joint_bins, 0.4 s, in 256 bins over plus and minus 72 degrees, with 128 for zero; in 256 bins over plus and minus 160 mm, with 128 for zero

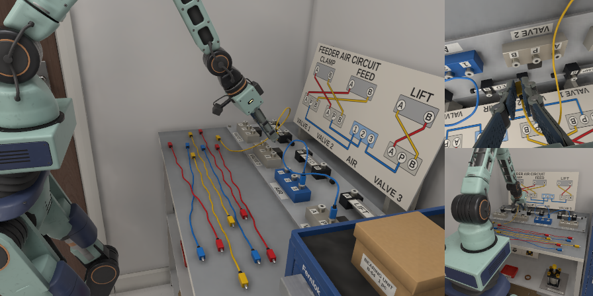R joints -8 40 -1 112 9 -9 -7, 649 67 118, 61 4 -79, -9 100 -2, 12. Torso joints 401. Base. Camera 272 -794 504, 23 87 -43, 97 -25 2

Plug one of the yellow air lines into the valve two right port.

129 135 129 127 127 122 128 0 128 128 128 128
